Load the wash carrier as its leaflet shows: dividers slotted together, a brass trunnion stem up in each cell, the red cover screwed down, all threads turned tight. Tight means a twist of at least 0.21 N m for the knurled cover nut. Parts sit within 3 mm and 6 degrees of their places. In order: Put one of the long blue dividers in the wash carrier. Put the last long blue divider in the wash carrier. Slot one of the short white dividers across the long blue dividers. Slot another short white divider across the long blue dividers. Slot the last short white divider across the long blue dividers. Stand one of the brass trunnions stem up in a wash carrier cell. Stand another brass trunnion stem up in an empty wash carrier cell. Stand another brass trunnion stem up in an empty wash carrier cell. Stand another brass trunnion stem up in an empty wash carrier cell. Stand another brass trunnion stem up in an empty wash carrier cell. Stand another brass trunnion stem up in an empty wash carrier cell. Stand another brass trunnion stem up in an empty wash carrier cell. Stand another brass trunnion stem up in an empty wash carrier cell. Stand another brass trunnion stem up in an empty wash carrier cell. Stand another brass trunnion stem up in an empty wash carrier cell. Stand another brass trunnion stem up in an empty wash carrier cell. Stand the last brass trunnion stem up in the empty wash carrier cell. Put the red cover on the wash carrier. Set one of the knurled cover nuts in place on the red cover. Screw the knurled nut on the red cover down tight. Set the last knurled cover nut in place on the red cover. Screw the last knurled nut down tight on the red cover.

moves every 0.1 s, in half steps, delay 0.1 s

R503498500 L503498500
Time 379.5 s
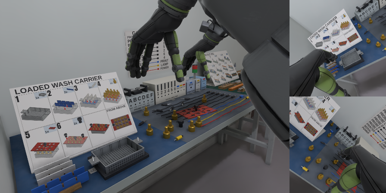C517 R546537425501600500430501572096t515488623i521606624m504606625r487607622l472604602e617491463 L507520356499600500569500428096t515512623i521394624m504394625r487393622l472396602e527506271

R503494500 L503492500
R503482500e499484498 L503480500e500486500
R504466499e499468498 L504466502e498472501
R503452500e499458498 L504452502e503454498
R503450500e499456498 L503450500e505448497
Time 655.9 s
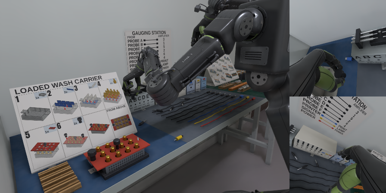C517 R577511519501600499460501592096t515488623i521606624m504606625r487607622l472604602e657465529 L483566477498600497597501474020t515471624i524437625m506435625r490458556l478458551e516543397

L536520401494476499500
L525516399496476498500
L515512396496474498500
L507510395497474500500e544494427
L499508395497474500500
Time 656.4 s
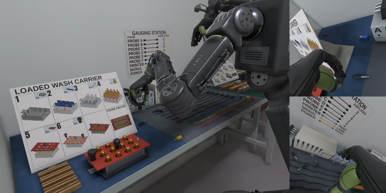C517 R577510519501600499460501592096t515488623i521606624m504606625r487607622l472604602e657465529 L490571451500600495600500497020t515471624i524437625m506435625r490458556l478458551e528544377

L495506396497474500500
L495506396500474500500
L494506394500472500500
L494504394503472500500e574496448
L494504401504474502500e571492455
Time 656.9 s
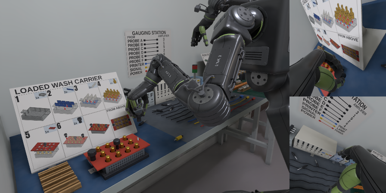C517 R577510519501600499460501592096t515488623i521606624m504606625r487607622l472604602e657465529 L489573423501600496598500522020t515471624i524437625m506435625r490458556l478458551e547544361

L495506410504476502500e566494466
L498508431504482502500
L499508454502488503500
L499504478
hold
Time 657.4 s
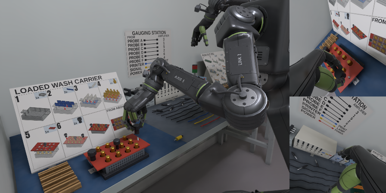C517 R577510519501600499460501592096t515488623i521606624m504606625r487607622l472604602e657465529 L488575405500600500593500538020t515471624i524437625m506435625r490458556l478458551e559543355

hold
hold
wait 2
L501498502
hold
L503498500
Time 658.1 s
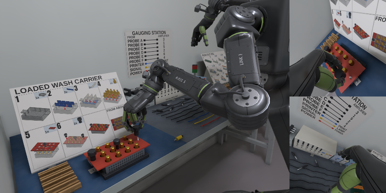C517 R577510519501600499460501592096t515488623i521606624m504606625r487607622l472604602e657465529 L487575404500600500592500538020t515471624i524437625m506435625r490458556l478458551e559543355

L503498500
hold
L504498502
L505498511500498497500i498509497m500509497r499499499
L507498517
L505506514500500497500
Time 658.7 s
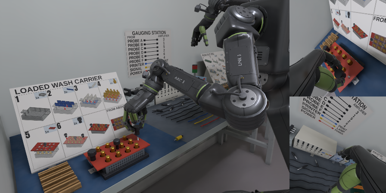C517 R577510519501600499460501592096t515488623i521606624m504606625r487607622l472604602e657465529 L488576406501600500592499539020t515471624i523437625m506435626r490457556l478458551e558544356

L504512509
L504510502t501488497i499506498m500506498
L504504499
hold
hold
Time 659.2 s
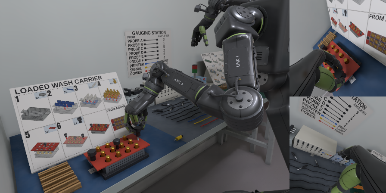C517 R577510519501600499460501592096t515488623i521606624m504606625r487607622l472604602e657465529 L488578407502600500592498539021t515472624i523437625m506435626r490457556l478458551e558545357

L500498500
L500500500
L502500499501498502500
L503502500
L503502500
L502502499
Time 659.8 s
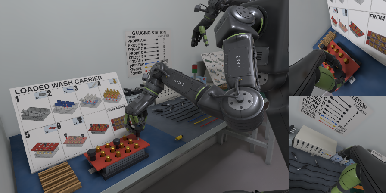C517 R577510519501600499460501592096t515488623i521606624m504606625r487607622l472604602e657465529 L488579407501600501592498540021t515472624i523437625m506435626r490457556l478458551e559545357

L502502499
L502502499
L502502499
hold
hold
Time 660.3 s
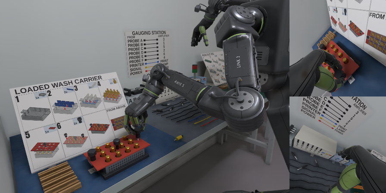C517 R577510519501600499460501592096t515488623i521606624m504606625r487607622l472604602e657465529 L488580407501600501592499539021t515472624i523437625m506435626r490457556l478458551e559545357

L502504499500502500500t501482495i499509498m500509497
L502506496500506503500t502480493i499510497m500510496
L502506496500518503500e512480479
L502506496500534500500e521472471
L502500499500562500500t501486496i499507498m500507498e547486479
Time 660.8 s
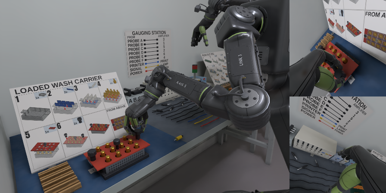C517 R577511519501600499460501592096t515488623i521606624m504606625r487607622l472604602e657465529 L488581407500600500595500530020t515471624i524437625m506436626r490457556l478458551e560543355

L504496499500588500500t501484496e560494485
L503496498501598502500t500481494i498508497m500508497e535458466
L502496499501598502500t501480494i498510497m500509496
L502494499501590502500
L500494497503580500500e464426469
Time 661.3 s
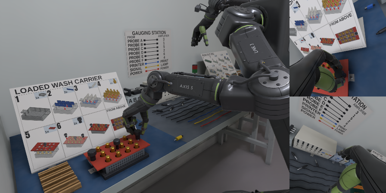C517 R577510519501600499460501592096t515488623i521606624m504606625r487607622l472604602e657465529 L488581407500600500583499444020t516471624i524437625m506435625r490457556l478458551e566526344

L499494498503578500500t500480494e468470493
L500494500501580502500e470518514
L500496500501584502500e468556535
L500496500500590500500e455574551
L501496502500596500500e436556555
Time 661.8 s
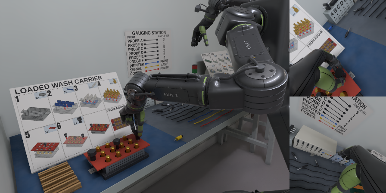C517 R577510519501600499460501592096t515488623i521606624m504606625r487607622l472604602e657465529 L488581407500600500520500402020t517471624i524436626m507435625r490457556l478458551e557533349

L500496503500600500500
L500496503500602500500
L501494502500602500500
L501494502500600500500
L500496503500600500500e417456534
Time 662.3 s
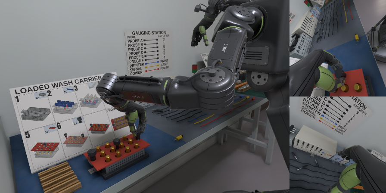C517 R577510519501600499460501592096t515488623i521606624m504606625r487607622l472604602e657465529 L488581407499600501433500426020t517471624i524437626m507435625r490457556l478458551e535529357

L501494502500602500500t498481494
L501494502500600500500e432456538
L502494503499600498500
L502494503500600500500
L502494503500594500500e459460529
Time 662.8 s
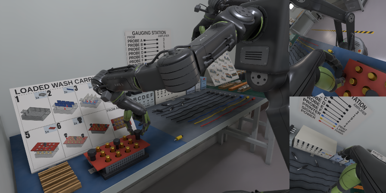C517 R577510519501600499460501592096t515488623i521606624m504606625r487607622l472604602e657465529 L488581407499600501401499511020t516471624i524437626m507435625r490457556l478458551e519518366

L502494503500560500500
hold
L504494502500504500500
hold
Lt499485496i499508498m500507498
Lt499495499i500503499m500502499
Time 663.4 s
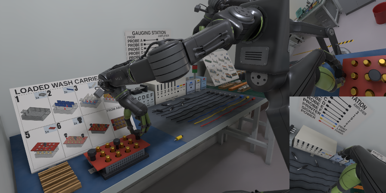C517 R577510519501600499460501592096t515488623i521606624m504606625r487607622l472604602e657465530 L488581407500600501407499536021t516472624i524437626m507435626r490457556l478458551e516514368

L502494503500498500500t500501500i500499500m500499500
Lt500503500i499497500m500497500
L504496502501496504500t500505500i499495500m500495500
L507496500505490518500t499507499i499492499m500493499r500502504l501502502
L509496496510482532500t499504500m500496500r500501503l501503503
L507496495507468524500i500497500r500502507l501502506
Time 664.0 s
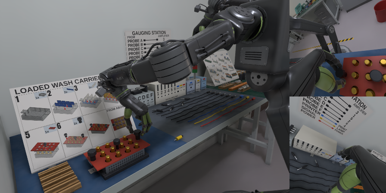C517 R577511520501600499461501592096t515488623i521606624m504606625r487607622l472604602e657465530 L488581408494600502406493532032t516477624i523431626m507430626r490458556l478459551e518516365

L503496498501454509500r500501504
L501498502501426502500l500500503
L501498504500402500500i500501500r500500502l500500502e536532485
L502498503500392500500r500500502
L501496502500388500500l500500502
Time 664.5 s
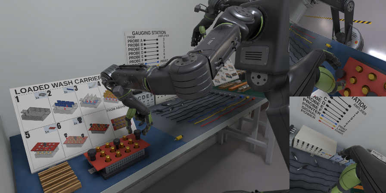C517 R577511519501600499460501592096t515488623i521606624m504606625r487607622l472604602e657465529 L488581407483598494408482466036t515479625i523428625m507428626r490460563l478461558e531526358

L503498500500388500500r500500502
L503498500500388500500r500500502
L500498500500388500500l501500501
L499496498500388500500
L500496500500390500500
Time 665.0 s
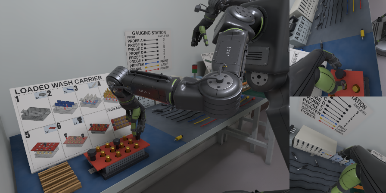C517 R577510519501600499460501592096t515488623i521606624m504606625r487607622l472604602e657465529 L488581407498599483486483402036t515479625i523428625m507428626r490460566l479461560e549537354

L500498500500390500500
L500498500498388501500
L500498500498388501500
L500498500500388500500
L500498497500388500500
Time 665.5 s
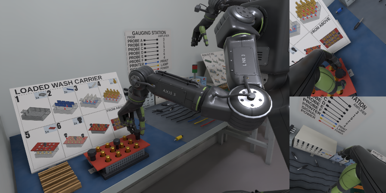C517 R577510519501600499460501592096t515488623i521606624m504606625r487607622l472604602e657465529 L488581407513598488571483432036t515479625i523428625m507428626r490460566l479461560e561545356

L500498497500388500500
L502498499500388500500
L503498498497388500500
L503500498497396500500
L504500499499434498500
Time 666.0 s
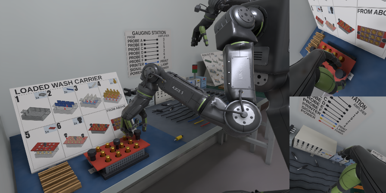C517 R577510519501600499460501592096t515488623i521606624m504606625r487607622l472604602e657465529 L488581407515599508591483538036t515479625i523428625m507428626r490460566l479461560e562561375

L503498500
hold
L503498498
hold
hold
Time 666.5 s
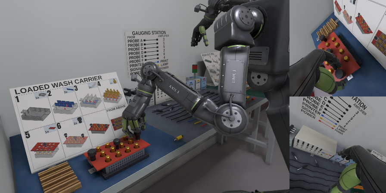C517 R577510519501600499460501592096t515488623i521606624m504606625r487607622l472604602e657465529 L488581407514598510582482555036t515479625i523428625m507428626r490460566l479461560e561562378

hold
hold
L503498498
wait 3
L500498500t500495500i500505500m500506500
hold
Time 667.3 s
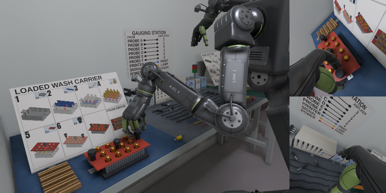C517 R577510519501600499460501592096t515488623i521606624m504606625r487607622l472604602e657465529 L488581407515598510582482555036t515479625i523428625m507428626r490460566l479461560e561562378

L500498500498502501500t500495500i500505500m500506500
L502498499498504501500t500495500i500505500m500506500
Lt500498500i500505500m500501499
L503496500502502499500t499500500i500505500
L503498500502502499500t500495498i500502499m499504498
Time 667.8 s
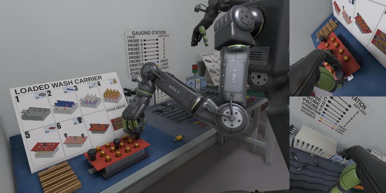C517 R577510519501600499460501592096t515488623i521606624m504606625r487607622l472604602e657465529 L488581407515598509583482553025t515474625i524435626m507434626r490460566l479461560e560561377

L503498500500504500500t501487497i499505498m499509498r500500498l500500498
L504498499500514500500t501484496i499507498m499510498r500500497
L503496500500532500500i499507498l501500497
L503498500501566502500r500500497l501499497
L502498503501596502500t500484495i499508497m500509496r500500497
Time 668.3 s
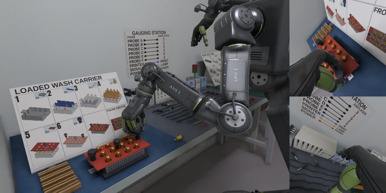C517 R577511519501600499460501592096t515488623i521606624m504606625r487607622l472604602e657465529 L488581407517598505595483528022t516472624i524436625m506436626r490460563l479461557e563558372

L504498502500606500500t500482494i499509497m500510496l500500498
L504498502502610499500t500480494r500500497l500500498
L504496502503612500500i498510497m500511496l500500498
L503496500503610500500r500499497l500499498e474446457
L503496500502610499500l500499498
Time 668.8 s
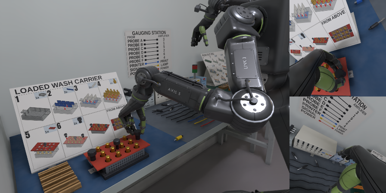C517 R577510519501600499460501592096t515488623i521606624m504606625r487607622l472604602e657465529 L488581407513599488572483433021t516472624i524436625m506436626r490460559l479460553e561544356

L504496499500610500500
L504496499501610502500t499481494r500499498l500499498e443462492
L504496499503612500500
L504496499502612499500e433484520
L503496498500610500500r500498499e434488527
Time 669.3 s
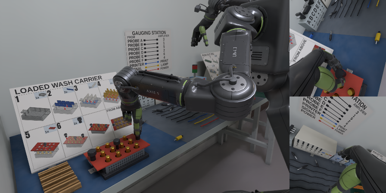C517 R577510519501600499460501592096t515488623i521606624m504606625r487607622l472604602e657465529 L488581407496599484478484404021t516472624i523436625m506436626r490458556l478459551e546534354

L503496498500612500500
L503496498498612501500
L503496498498610501500
L500496497499610498500
L500496497499612498500
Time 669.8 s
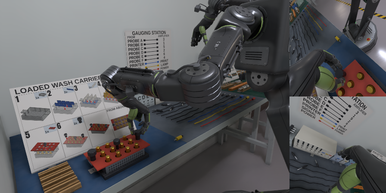C517 R577510519501600499460501592096t515488623i521606624m504606625r487607622l472604602e657465529 L488581407483598495410483461021t516472624i523436625m506436626r490457556l478459551e533528358

L500496497498612501500t498481494
L500496497498612501500
L500496497500604500500
L499496498500566500500
hold
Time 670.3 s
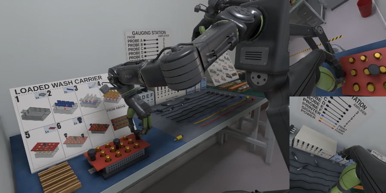C517 R577510519501600499460501592096t515488623i521606624m504606625r487607622l472604602e657465529 L488581407486598511417483554021t516472624i523436625m506436626r490457556l478459551e522518362

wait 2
L503496500t499490498i499505499m500506498
Lt501500500i500501500m500501500
L501496502500498500500t500502500i500498500m500498500
L501496502500494500500t500504500i500496500m500496500
L503498500501480502500t499506499i500493499m500493499r500501502l500501501e502500499
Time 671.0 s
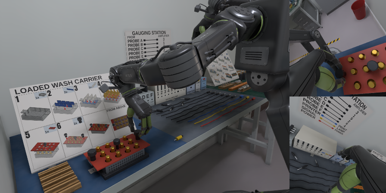C517 R577510519501600499460501592096t515488623i521606624m504606625r487607622l472604602e657465529 L488581407486599511419483555026t516474624i524433625m506433626r490457556l478459551e522517362

L504498499500462503500t499505500i500493500m500493499r500504504l501503503
L504498499498432501500i500496500m500496499r500501505l501502505
L506498501500406500500i500499500m500499500r500501503
L503498500502394499500i500501500m500501500r500499505
L503498500500392500500t500499500l500499503e540538484
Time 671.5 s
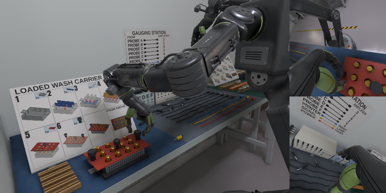C517 R577511519501600499460501592096t515488623i521606624m504606625r487607622l472604602e657465530 L488581407483598499402483490037t515479624i524427625m506427625r490459561l479461556e527524360

L503498500500390500500m500501500
L501498502500390500500r500500502l500500503
L501498502500392500500
L501498502498392501500
L500496500498392501500r500501501
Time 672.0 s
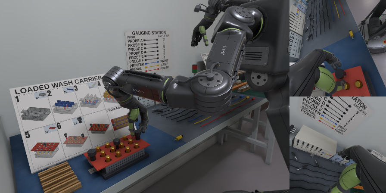C517 R577510519501600499460501592096t515488623i521606624m504606625r487607622l472604602e657465529 L488581407493599485459483410035t515478624i524428625m506428625r490459565l478461559e542535356

L500496500500392500500
L500498500500392500500
L499498498500392500500
L499498498500392500500
L500498500500392500500
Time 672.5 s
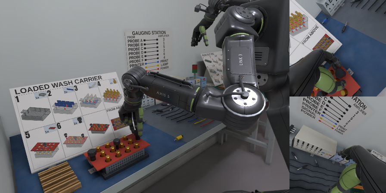C517 R577510519501600499460501592096t515488623i521606624m504606625r487607622l472604602e657465529 L488581406510599486556483419035t515478624i524428625m506428625r490460566l478461559e559545357

L500498500498392501500
L502498499498392501500e527550549
L502498499500392500500
L502498499500392500500
L503500498497392500500
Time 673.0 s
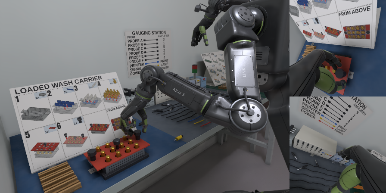C517 R577510519501600499460501592096t515488623i521606624m504606625r487607622l472604602e657465529 L488581407517599502598483506035t515478624i524428625m506428625r490460566l478461559e565558370

L503498498497398500500
L504498499499436498500
L503498500499478498500
hold
hold
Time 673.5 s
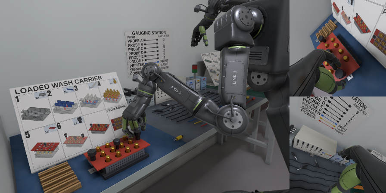C517 R577511519501600499460501592096t515488623i521606624m504606625r487607622l472604602e657465529 L488581407514599509584483552035t515478624i524428625m506428625r490460566l478461559e562563381

L503498498499504498500t500495500i500505500m500505500
L502498499500504497500
L502498499500504497500t500495500i500505500m500505500
Lt500495500i500505500m500505500
L502498499500502500500i500505500m500505500
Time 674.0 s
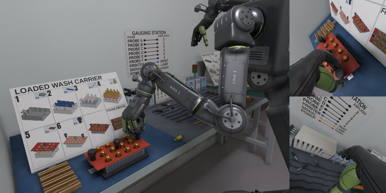C517 R577510519501600499460501592096t515488623i521606624m504606625r487607622l472604602e657465529 L488581407516598509585482550025t516473625i524433625m506433625r490460566l478461559e562563380

L503498500500502500500t500499500i500501500m500501500
L504500499500502500500t500492498i499503499m500503499r500500499
L503500500500506500500t501484495i499506498m500506497r500500497l501500497
L503498500500516500500t501480493i499509497m500509496
L503498500500532500500t501481494i499509497r500500497
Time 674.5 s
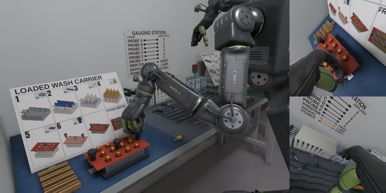C517 R577510519501600499460501592096t515488623i521606624m504606625r487607622l472604602e657465529 L488581407517598507588482544022t516471624i524434625m506435625r491460564l479461557e562562379

L501498502500564500500t501481494i499511497m500510496r500500497l500500498
L501498502500592500500l500500498
L502498503503606500500r500500497l500499498
L504498502503608500500
L504498502503610500500r499500497l500499498
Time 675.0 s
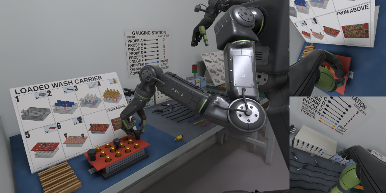C517 R577510519501600499460501592096t515488623i521606624m504606625r487607622l472604602e657465529 L488581407517598493592482465021t516471624i525435625m507435625r491460560l479460554e564552363

L504496502500610500500
L506496501500608500500
L506498501502608499500i498510497r500499498l500499498e451458479
L506498501502610499500
L507496500500610500500
